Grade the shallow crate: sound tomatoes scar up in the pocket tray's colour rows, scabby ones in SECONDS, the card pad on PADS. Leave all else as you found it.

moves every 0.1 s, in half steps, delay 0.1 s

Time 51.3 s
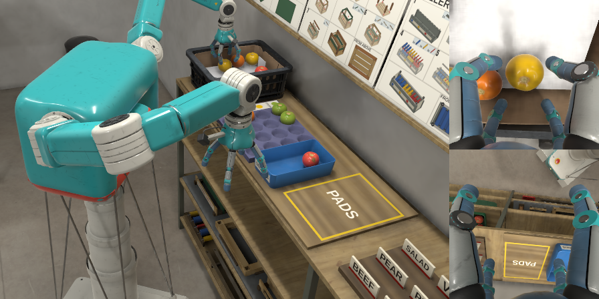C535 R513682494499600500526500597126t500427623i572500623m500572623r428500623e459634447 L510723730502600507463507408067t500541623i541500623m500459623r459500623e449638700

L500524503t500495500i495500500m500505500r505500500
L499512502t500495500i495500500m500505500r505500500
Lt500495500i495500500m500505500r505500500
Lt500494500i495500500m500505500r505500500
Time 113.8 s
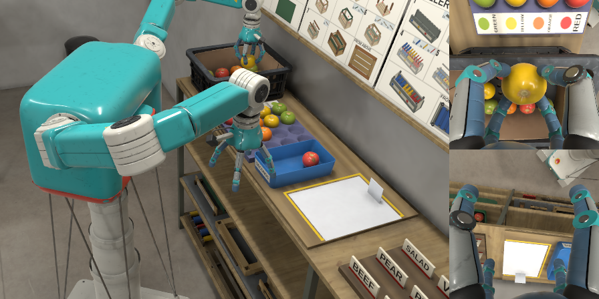C535 R518682493500600500524500597126t500427623i572500623m500572623r428500623e465634446 L535701681499600500462500407046t500529623i531500623m500469623r470500623e464645700

L548490407
L550490406
L548492404
L548496404
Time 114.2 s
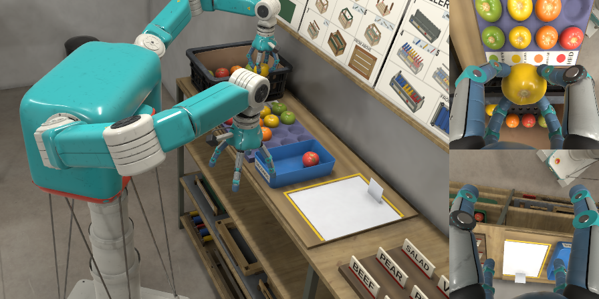C535 R518682493500600500524500597126t500427623i572500623m500572623r428500623e465634446 L544700662499600500462499407046t500529623i531500623m500469623r470500623e482654696

L546506407
L544522409500500497500e574526453
L542542417
L534560429
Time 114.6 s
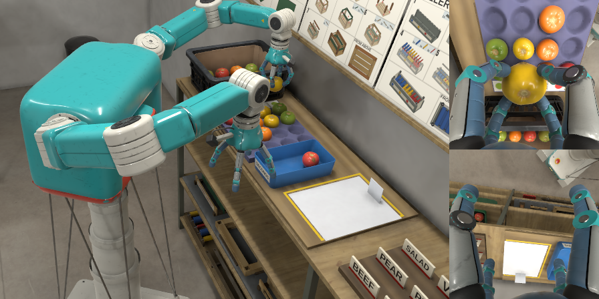C535 R518683493499600500524500597126t500427623i572500623m500572623r428500623e465634446 L556707641500600500462500407046t500529623i531500623m500470623r470500623e498661686

L526578446
L517590462
L510588477
L503580487
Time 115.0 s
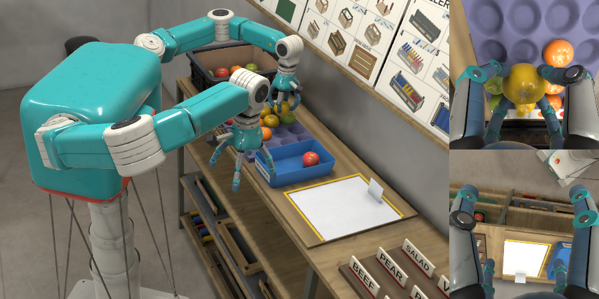C535 R518682493499600500524500597126t500427623i572500623m500572623r428500623e464634446 L559724633500600500462500407046t500529623i531500623m500470623r470500623e505670681

L501568493
L500556497
L498544499
L500532497
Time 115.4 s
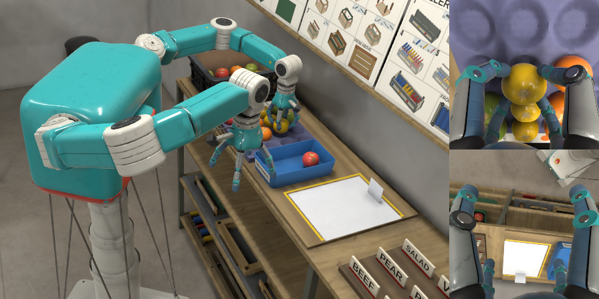C535 R518682493499600500524500597126t500427623i572500623m500572623r428500623e465634446 L560739632500600500462500407046t500529623i531500623m500470623r470500623e506676680

L500518497
hold
hold
hold
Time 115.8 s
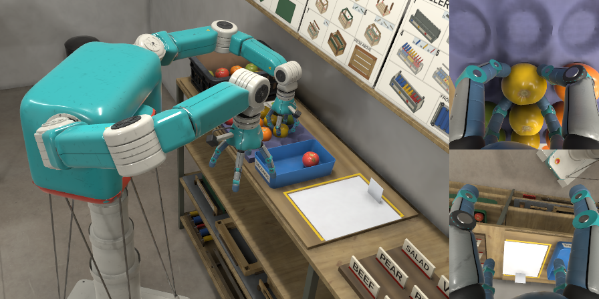C535 R518682493499600500524500597126t500427623i572500623m500572623r428500623e465634446 L560741632500600500462500407046t500529623i531500623m500470623r470500623e506677679

hold
hold
L496496502
hold
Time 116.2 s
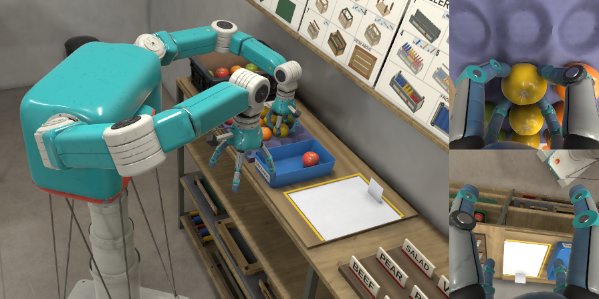C535 R518683493499600500524500597126t500427623i572500623m500572623r428500623e465634446 L560741632500600500462500407046t500529623i531500623m500470623r470500623e506677679

hold
hold
Lt500496499i494500499m501506499r506500499
L499494502t500501500i499500500m500501500r501500500
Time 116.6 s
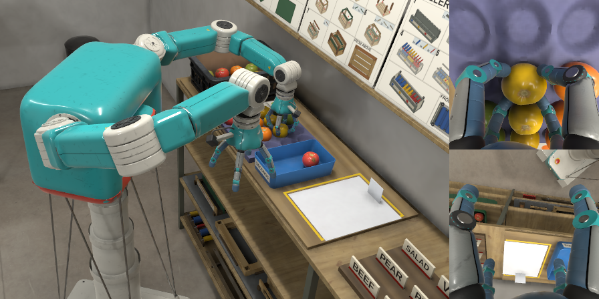C535 R518683493499600500524500597126t500427623i572500623m500572623r428500623e465634446 L560741632500600500462500407046t500530623i531500623m500469623r469500623e506677680

Lt500501500i501500500m500499500r499500500
L499490502t500502500i503500500m500497500r497500500
L497474500t500503500i504500500m500496500r496500500
L496454505t500508500i508500500m500492500r492500500
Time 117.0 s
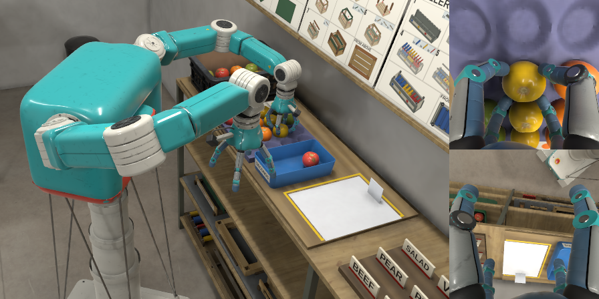C535 R518683493499600500524500597126t500427623i572500623m500572623r428500623e465634446 L559738632500600500462500407052t500532623i534500623m500467623r467500623e506676680

L492434512t500514500i513500500m500487500r487500500
L487418521502500501500
L479416540
L470422556503500503500t500503500
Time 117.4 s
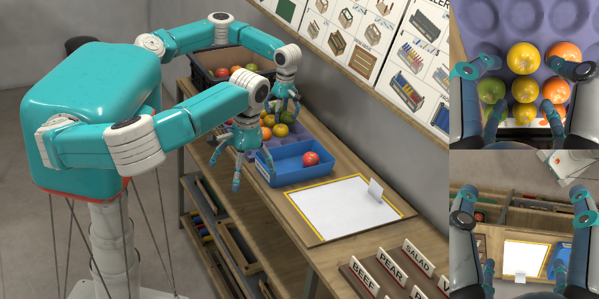C535 R518683493499600500524500597126t500427623i572500623m500572623r428500623e465634446 L557722637500600500463500407077t500545623i545500623m500455623r455500623e502668684

L463436571
L458450580504500501500
L454466587504500501500
L453478589503500503500
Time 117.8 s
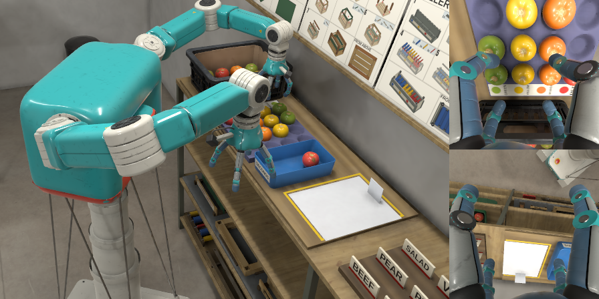C535 R518682493499600500524500597126t500427623i572500623m500572623r428500623e465634446 L549712654499600503463503407079t500547623i546500623m500454623r454500623e489660693

L453484591503500503500
L452488593505500504500
L451490590506500502500
L451490590
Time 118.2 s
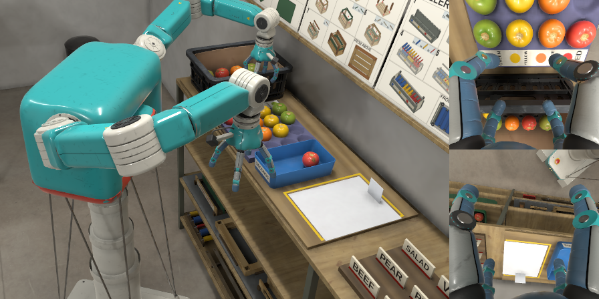C535 R518682493499600500524500597126t500427623i572500623m500572623r428500623e465634446 L537709677497600507462505407079t500547623i546500623m500454623r454500623e473652699

L452488593503500503500
L452488593505500504500
L453490591506500502500
L453490591504500501500
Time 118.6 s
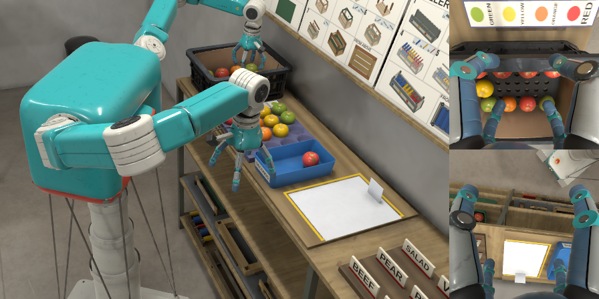C535 R518682493499600500524500597126t500427623i572500623m500572623r428500623e465634446 L528707694496599509462507408079t500547623i546500623m500454623r454500623e460643700

L453490591504500501500e453476496
L453494591504500501500e460484497
L453502591503500503500
L454514590503500503500
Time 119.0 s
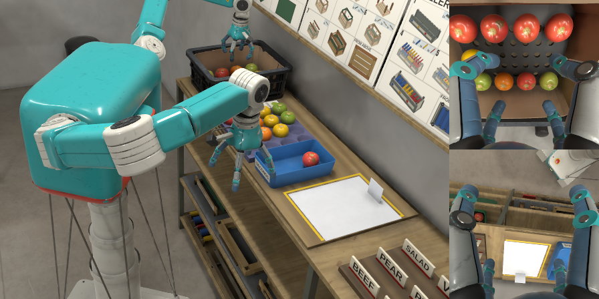C535 R518682493499600500524500597126t500427623i572500623m500572623r428500623e465634446 L517707717494599512462509408079t500547623i546500623m500454623r454500623e450639699

L457532584504500501500
L462548575
L473560556
L481566537502500501500
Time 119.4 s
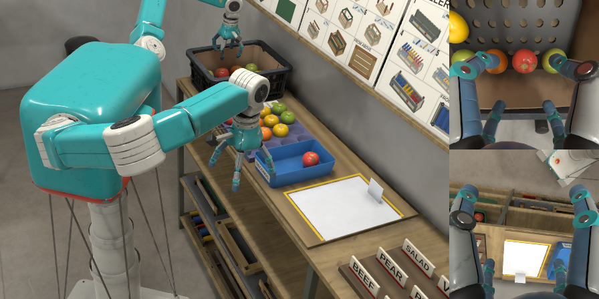C535 R518682493500600500524500597126t500427623i572500623m500572623r428500623e465634446 L510716731494599514462510408079t500547623i546500623m500454623r454500623e450639699

L489558519
L494542510
L497520503
hold
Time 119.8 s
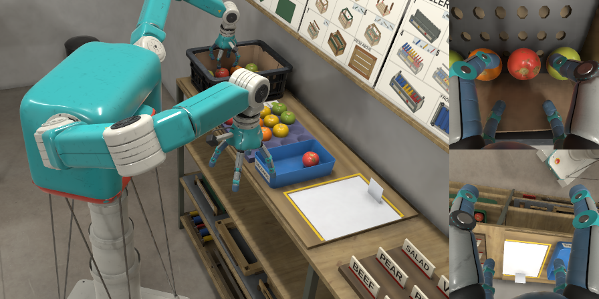C535 R518682493499600500524500597126t500427623i572500623m500572623r428500623e465634446 L508726734493599514462511408079t500547623i546500623m500454623r454500623e453641700

hold
hold
L497518503t500495500i495500500m500505500r505500500
L498536506
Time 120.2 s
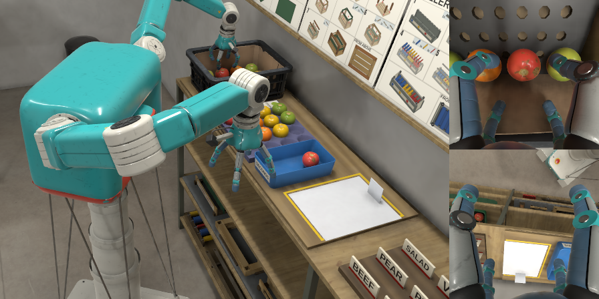C535 R518682493500600500524500597126t500427623i572500623m500572623r428500623e465634446 L508729734493599515462511408075t500544623i544500623m500456623r456500623e453641700

L498544506t500495500i495500500m500505500r505500500
L498542506t500495500i495500500m500505500r505500500
L497534503t500495500i495500500m500505500r505500500
L497524503t500495500i495500500m500505500r505500500
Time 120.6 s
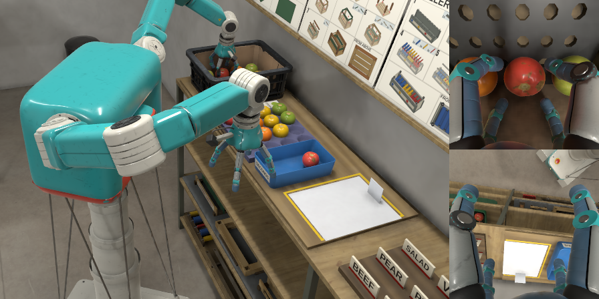C535 R518682493499600500524500597126t500427623i572500623m500572623r428500623e465634446 L508738735493599515462511408063t500538623i539500623m500461623r461500623e457645701

Lt500495500i495500500m500505500r505500500
L499502502t500495500i495500500m500505500r505500500
Lt500495500i495500500m500505500r505500500
Lt500495500i495500500m500505500r505500500
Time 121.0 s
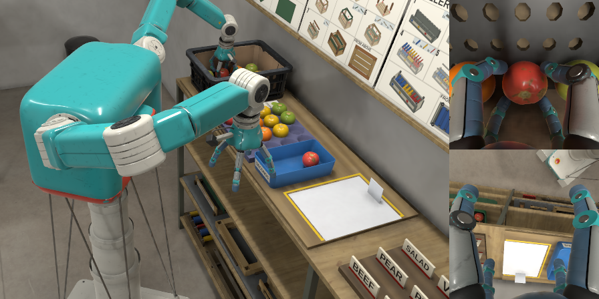C535 R518682493500600500524500597126t500427623i572500623m500572623r428500623e465634446 L508739736493599515462511408052t500533623i533500623m500467623r467500623e457645701

Lt500495500i495500500m500505500r505500500
Lt500499500i499500500m500501500r502500500
Lt500496498i494500498m500507498r507500498
Lt500492497i488500496m500512496r512500496
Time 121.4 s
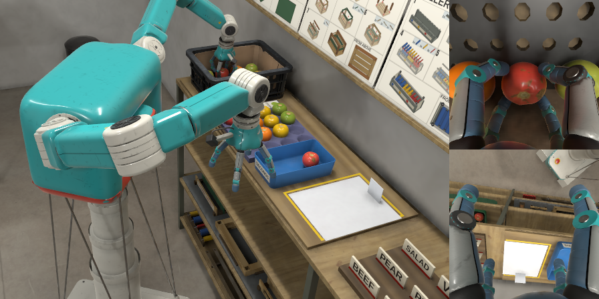C535 R518682493499600500524500597126t500427623i572500623m500572623r428500623e465634446 L508739736493599515462511408050t500532623i532500623m500467623r468500624e457645701

Lt500490496i486500495m500515495r514500495
Li487500496m500514496
Lt500491497m500513496
L498498499
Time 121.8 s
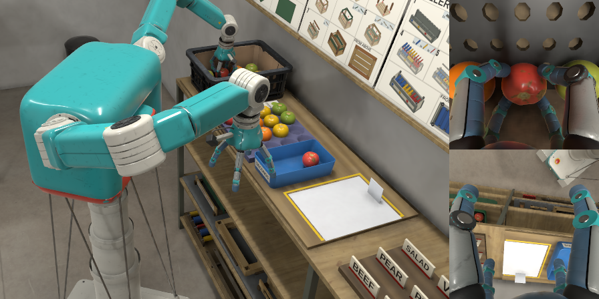C535 R518682493499600500524500597126t500427623i572500623m500572623r428500623e465634446 L508739736493599515462511408047t500530622i530500622m500469623r470500623e457645701

Lt500492498
hold
hold
L501474498
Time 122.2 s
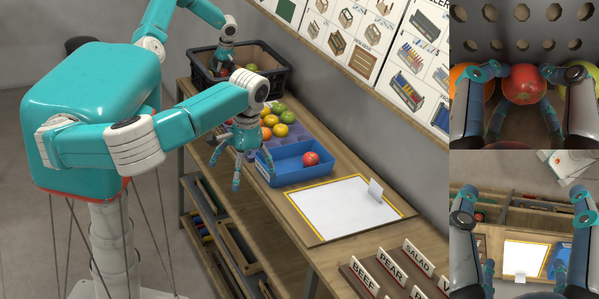C535 R518682493499600500524500597126t500427623i572500623m500572623r428500623e465634446 L508739735493599515462511408047t500530623i530500622m500469623r470500623e457645701

L502448494
L505424485
L507410477
L512402465e467478493
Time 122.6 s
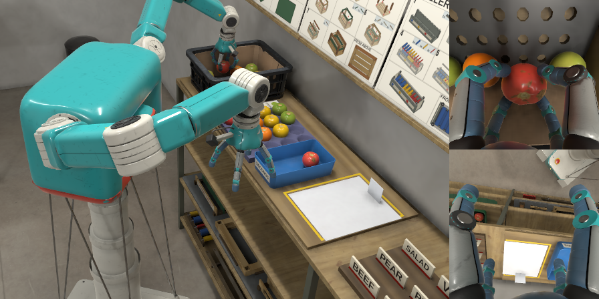C535 R518682493499600500524500597126t500427623i572500623m500572623r428500623e465634446 L509722731494599515462511408047t500530623i530500622m500469623r470500623e452640700

L518406452e473484495
L524418436
L530432423
L534450411
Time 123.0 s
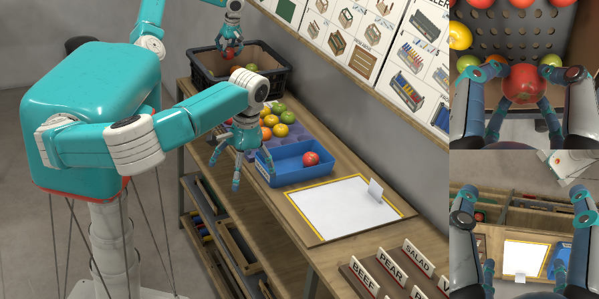C535 R518682493500600500524500597126t500427623i572500623m500572623r428500623e465634446 L514707719494599514462511408047t500530623i530500622m500469623r470500623e448637699

L537466402
L536480399498500499500
L538490398
L538494398
